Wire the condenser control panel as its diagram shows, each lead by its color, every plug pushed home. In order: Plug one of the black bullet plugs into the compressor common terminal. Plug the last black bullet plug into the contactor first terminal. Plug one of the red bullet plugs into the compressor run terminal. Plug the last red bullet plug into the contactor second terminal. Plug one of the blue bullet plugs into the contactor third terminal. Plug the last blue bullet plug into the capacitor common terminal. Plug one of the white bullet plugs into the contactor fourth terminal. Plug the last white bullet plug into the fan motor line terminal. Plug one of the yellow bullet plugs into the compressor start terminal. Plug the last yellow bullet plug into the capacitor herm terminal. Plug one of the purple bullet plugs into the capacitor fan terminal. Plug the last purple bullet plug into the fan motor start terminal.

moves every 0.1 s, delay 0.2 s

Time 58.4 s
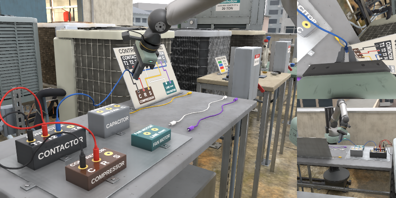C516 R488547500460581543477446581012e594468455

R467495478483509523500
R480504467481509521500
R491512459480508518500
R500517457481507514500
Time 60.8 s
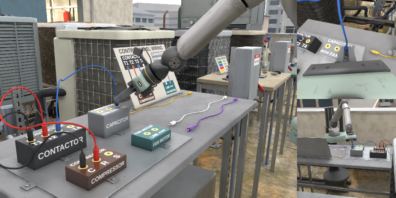C516 R477564472422561517521500598012e591472447

R501497500501500498500
R501496500
R501495500500500501500
hold
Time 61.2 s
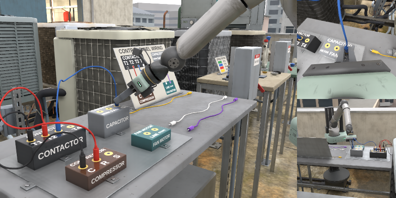C516 R477564471423562517521499598012e591472446

hold
hold
R501495500500500501512
hold
hold
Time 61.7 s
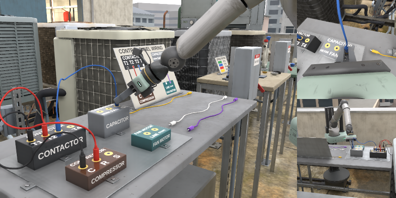C516 R477564471423562517521500598012e591472447

hold
R501502500500500499500
R508498499500501496500
R516493497500501492500
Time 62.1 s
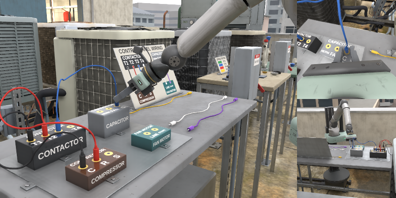C516 R477563471423561517521500598024e592471447

R527486494499502491500
R535482494497503491500
R535487497490507491500
R531496502483511491500
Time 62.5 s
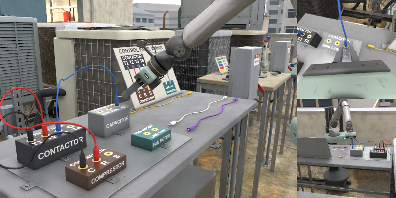C516 R486558470430569518523499597024e598467446

R525504506476514493500
R521508508472517497500
R518510510471519498500
R518510509470519497500
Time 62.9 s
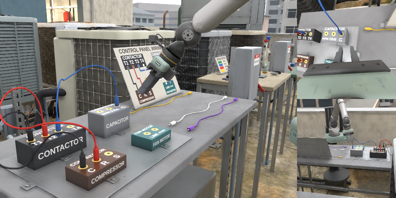C516 R499557471441580507541522588024e607459455

R518508509471520497500
R519509510472520496500
R518509509472519495500e505501527
R517509511472519495500
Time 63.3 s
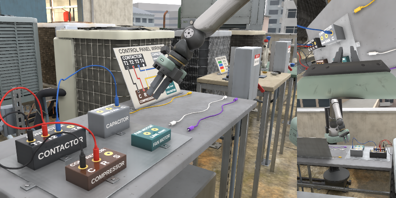C516 R507561475444582489566552555024e610457472

R518509510473520494500
R518509510474520493500
R518509510475519491500
R519509510474518488500
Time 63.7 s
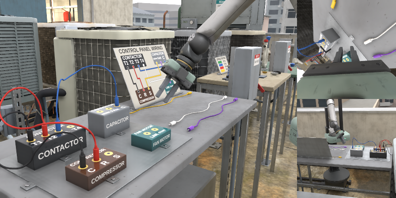C516 R515565480445579472580559508024e612457483

R519509510474517485500
R519509510475517483500
R519508509476516482500
R518507509478515483500
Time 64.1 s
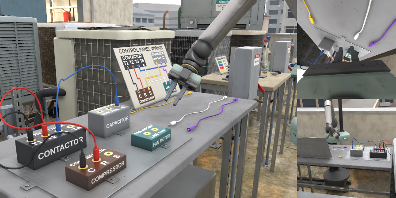C516 R524570485452575454586531460024e611460490

R513506507484511487500
R508504504490506492500
R503502502496503496500
hold
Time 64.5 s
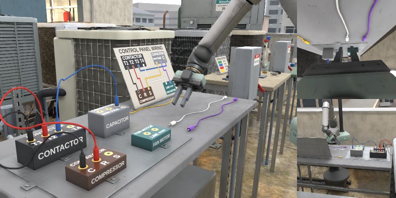C516 R530572488458571444581503442024e609462494

R500500500500500500500
hold
R500500500
hold
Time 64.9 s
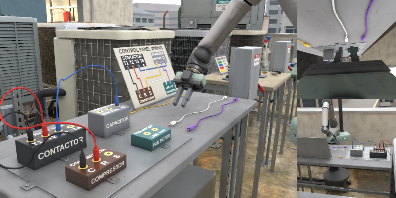C516 R530572488458571443580500441024e608463495

hold
R498505497
R496511494500501500500
R493519489
R491524486500502500500
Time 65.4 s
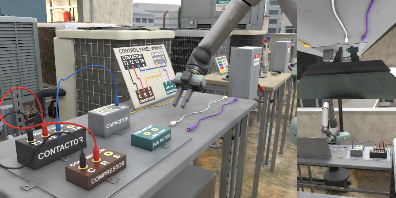C516 R530574487458571443580500441024e608463495

R490524486
R492521489500501500500
R494514493
R497508496
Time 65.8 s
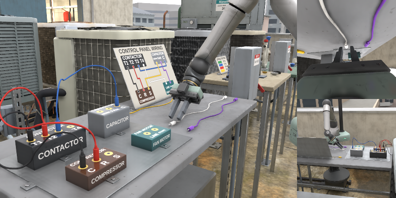C516 R526584482457571444579500439024e602468497

R499503498
R499501499500500500477
hold
hold
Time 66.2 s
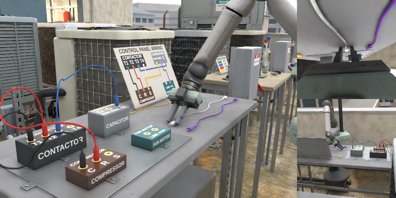C516 R525586480457571444579500438023e599470498

hold
R500500499500500501500
R498495498503497503500
R496488496507494506500
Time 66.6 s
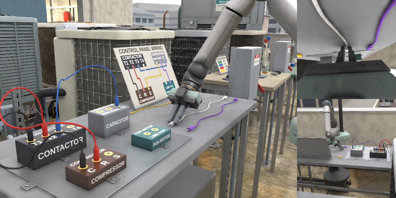C516 R524586480456571444579500438012e599470498

R491480491513490511500
R486475485518485514500
R480476477522482515500
R475481473523481515500
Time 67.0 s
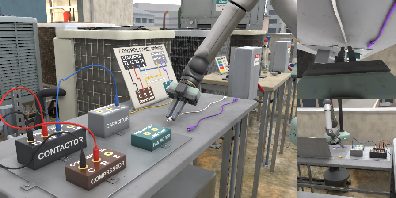C516 R522580477454573449584519450012e602467494

R473484471523480513500
R473485470523480512500
R473485469524480512500
R472486470524480511500
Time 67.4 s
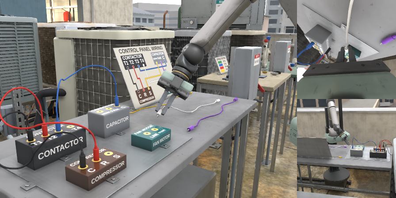C516 R511572465451578461587549489012e604462484

R471486470525479511500
R471487471525479511500
R468489474525480511500
R464492477526480511500
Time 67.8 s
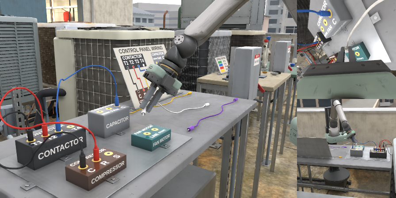C516 R498565451447581475573559536012e601462471

R461494479527480511500
R460495481527480510500
R459496482527481509500
R458497482527481509500
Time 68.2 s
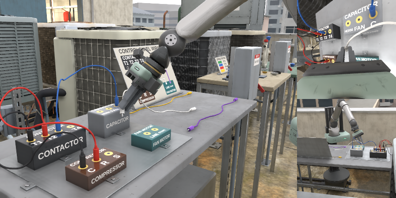C516 R482562441439579489546546576012e595467454

R459498483526482507500
R460499486524485505500
R462503491518490503500
R465507496510494501500
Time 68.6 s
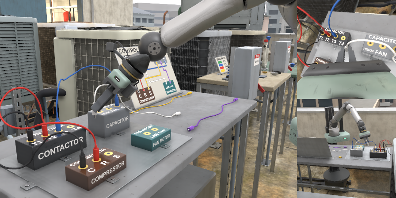C516 R464560433432573501516514598012e587478439

R473508501504497500500
R483506502
R493503501
hold
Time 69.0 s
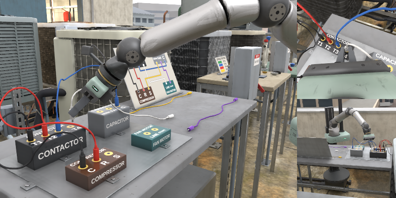C516 R450563431430571506508500600011e578492435

R500500501
hold
hold
R501503501500500501500
R501507501
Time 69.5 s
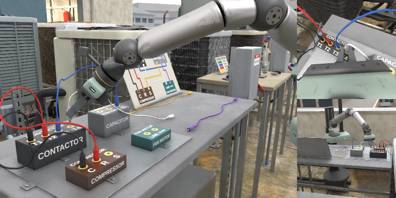C516 R449563431430571506508500600011e576494435

R500510501
R500512500
R500515500500500499500
R500520500500500497500
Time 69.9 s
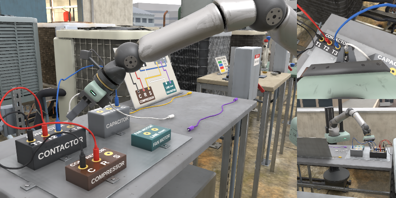C516 R449566431430571506508500600011e576495435

R500519500
R500513501
R500506500500500498500
R501498500500500499500
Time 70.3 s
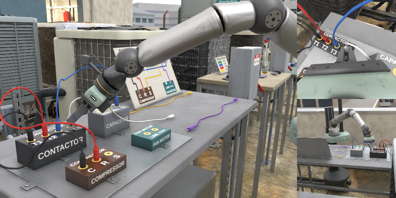C516 R449569431429570505508500600012e575496435

R501496500
hold
hold
hold
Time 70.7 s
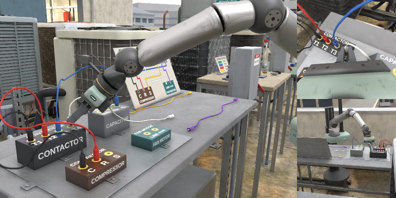C516 R449569431430571506508500600012e576496435

R501496500500500500512
hold
hold
hold
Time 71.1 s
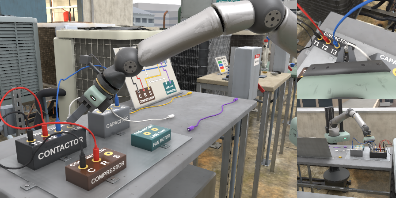C516 R449569431430571506508500600012e576496435

R503498500
R509494500
R519488499
R530482498501500500500
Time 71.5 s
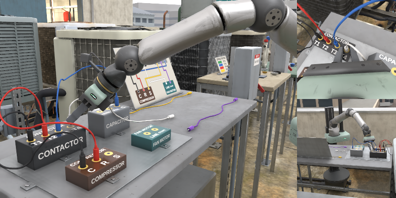C516 R450567431430571506508500600024e576495435

R536480501505500498500
R536484509510499495500
R534491518515498492500
R532495526520497488500
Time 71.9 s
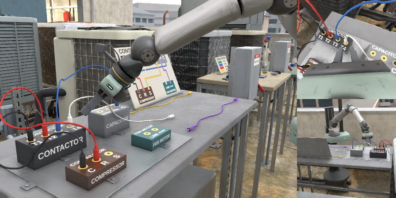C516 R462560432430571508508497600024e586483432

R531498529522497485500
R530500531522496483500
R531500531520496481500
R531500530519496479500
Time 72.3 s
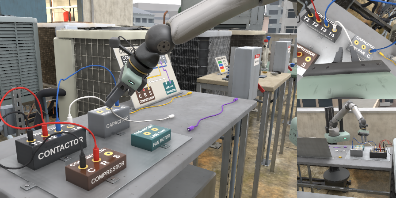C516 R476557442441577525500469595024e594477428

R530501530517495477500
R528504531515495475500
R526508532512495474500
R524513532510495473500
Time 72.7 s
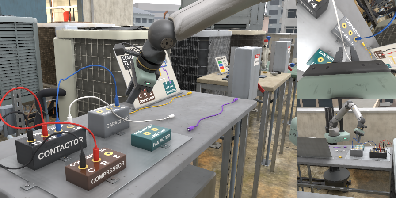C516 R490557455463582544480447582024e595475429

R522515533509496471500
R521515533507496470500
R522515532504497469500e475523512
R523514532502497468500e473527514
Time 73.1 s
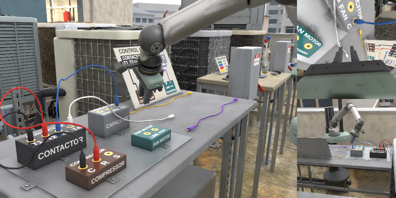C516 R501562469493582557452448570024e588480433

R522513531500498467500
R521512529499499468500
R518510524498499473500
R512507516498500481500
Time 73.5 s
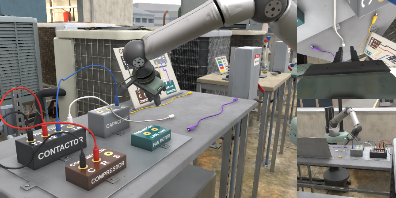C516 R510568484529574560429475566024e577491440

R507503509498500489500
hold
hold
hold
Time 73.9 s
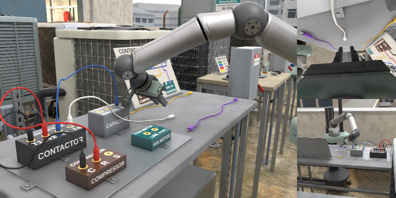C516 R516572492550563559424500566024e570500446

hold
hold
R503505503501501500500
R507512506
R511520510500502499500
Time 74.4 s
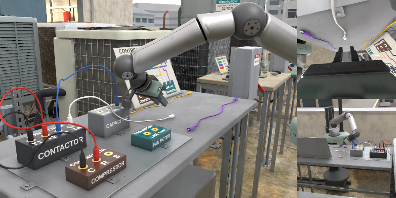C516 R516571492551563559424500566024e570500446

R514525512500503499500
R515526513501503499500
R513522511
R508514507
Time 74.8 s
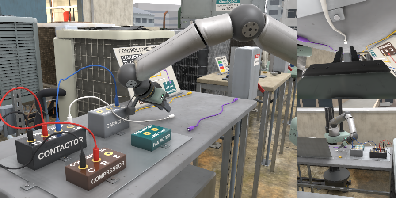C516 R520579496553562557427500568024e569502447

R504507504
R502503501
R500501500500500500477
hold
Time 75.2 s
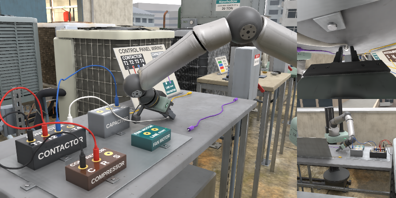C516 R525586499554561557427500569024e568503448

hold
hold
R499500500500500501500
R498497499501500506500
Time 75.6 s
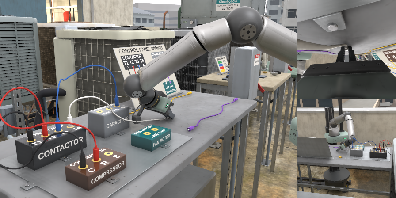C516 R525586499554561557428500569012e568503448

R497491496502500511500
R495483491504501519500
R492478485505502527500
R491477478504502531500
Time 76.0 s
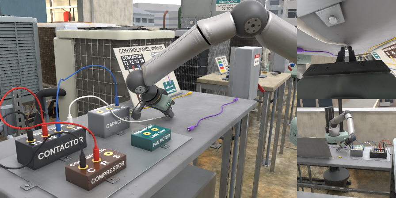C516 R524584498547566558428489569012e570499447

R489480473502503531500e535465475
R488483470500504531500
R488485468498505530500
R488485467496505528500
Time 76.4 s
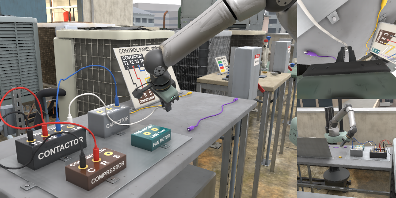C516 R519574488515578560445456571012e584482437

R488485466494505527500
R489487465491506526500
R490490464489507525500
R490494463487507524500
